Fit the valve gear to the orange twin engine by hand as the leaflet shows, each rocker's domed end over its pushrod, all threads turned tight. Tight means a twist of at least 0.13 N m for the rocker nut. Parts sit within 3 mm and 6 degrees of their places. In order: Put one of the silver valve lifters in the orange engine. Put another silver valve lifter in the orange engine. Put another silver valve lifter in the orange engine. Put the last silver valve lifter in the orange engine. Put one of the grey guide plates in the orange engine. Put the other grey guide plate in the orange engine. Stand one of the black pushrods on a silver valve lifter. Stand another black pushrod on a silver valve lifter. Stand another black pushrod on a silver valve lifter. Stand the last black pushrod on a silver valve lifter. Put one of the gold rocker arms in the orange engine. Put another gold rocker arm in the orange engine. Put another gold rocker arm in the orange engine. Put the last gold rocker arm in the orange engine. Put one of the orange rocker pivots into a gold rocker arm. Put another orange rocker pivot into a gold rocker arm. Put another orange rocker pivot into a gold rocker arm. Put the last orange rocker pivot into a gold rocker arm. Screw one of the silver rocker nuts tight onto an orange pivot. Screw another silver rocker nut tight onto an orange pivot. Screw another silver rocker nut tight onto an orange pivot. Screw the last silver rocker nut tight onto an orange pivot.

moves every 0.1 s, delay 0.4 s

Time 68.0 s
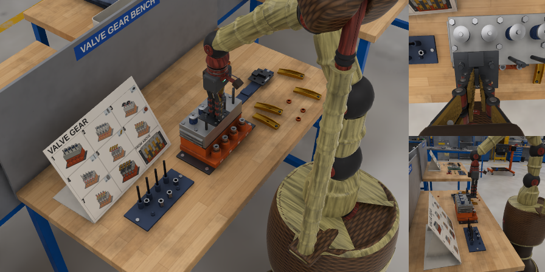C547 R502810571500600500557500582008e564676516

R501509499
R501505500
hold
hold
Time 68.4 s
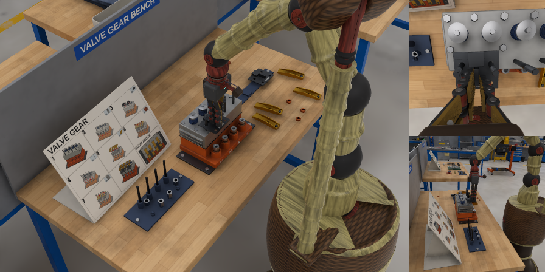C547 R503819571501600499557500582007e560677520

R502499500
hold
hold
R501498500
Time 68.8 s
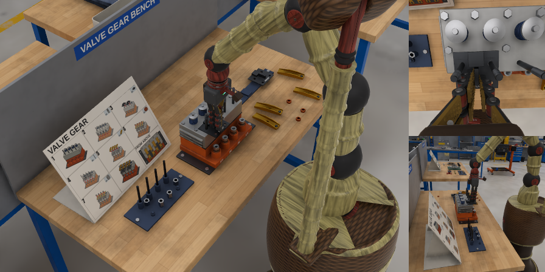C547 R503823570500600500557500582007e558678521

hold
hold
hold
R502499500500500500512
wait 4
R501498500
hold
hold
hold
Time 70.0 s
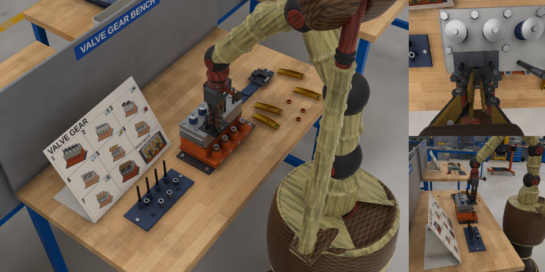C547 R503823570500600500557500582009e558679522

R502497500
R502494500
R504489500
R510486502
R524488506
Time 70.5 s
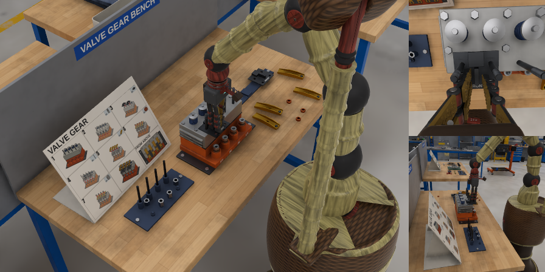C547 R503823570500600500557500582020e558678521

R536492513
R546496521
R548499530
R547503538
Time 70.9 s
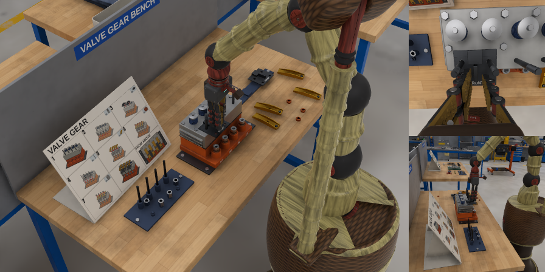C547 R504820571500600500557500582020e560677520

R543507543
R538510548
R533512550
R528514552
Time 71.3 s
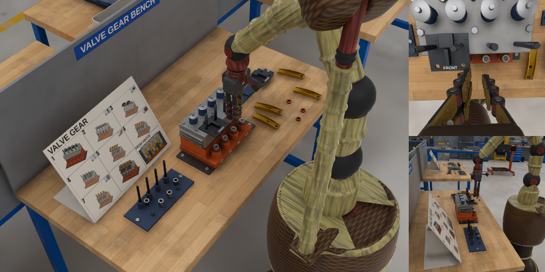C547 R520818579499600499557501582020e568676520

R525515553
R522516555
R520517555
R517517555
